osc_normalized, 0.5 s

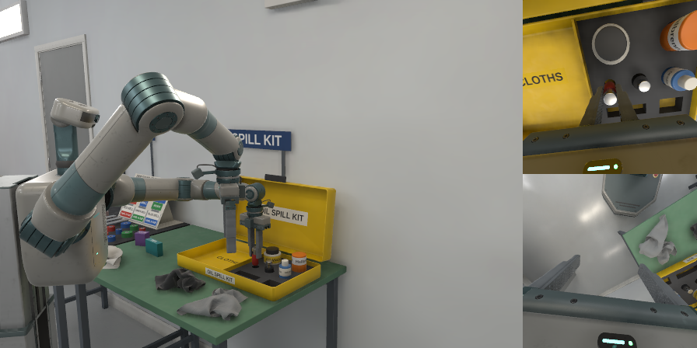R 505 -133 322, 0 0 -100, 0 100 0, 128. L 639 386 90, 0 0 -100, 65 -76 0, 26. Base. Camera 436 -1297 697, 13 98 -16, 99 -14 -1

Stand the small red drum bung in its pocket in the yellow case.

[0.000, 0.000, 0.000, 0.000, 0.000, 0.000, -1.00, 0.003, -0.007, -0.059, 0.000, 0.000, 0.000, 0.67, 0.000, 0.000, 0.000]
